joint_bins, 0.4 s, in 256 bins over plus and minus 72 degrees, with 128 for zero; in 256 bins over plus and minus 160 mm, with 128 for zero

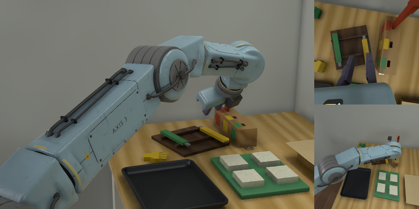R joints 12 64 -6 40 27 69 72, 837 -88 106, 49 44 -76, 79 -59 16, 27. Torso joints 454. Camera -421 -431 528, 88 36 -31, 37 -93 -1

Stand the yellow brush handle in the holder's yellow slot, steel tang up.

136 140 132 115 129 144 125 97 128
